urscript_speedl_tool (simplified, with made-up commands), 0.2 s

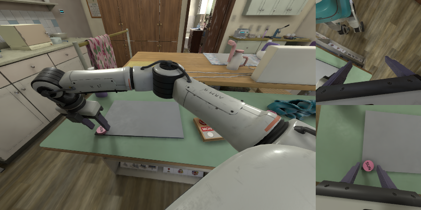R -266 384 303, 3 98 22, 99 0 -11, 65. L -392 183 39, 0 100 0, -85 0 -52, 128. Head -32 40. Camera 1363, 0 64 77, 100 0 0

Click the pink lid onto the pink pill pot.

right: speedl(in_tool([-0.013, 0.000, 0.056, 0.00, 0.00, 0.00]), a=5)
right: rq_move(126)
left: speedl(in_tool([0.000, 0.000, 0.000, 0.00, 0.00, 0.00]), a=5)
left: rq_move(0)
set_head([0.00, 0.00])
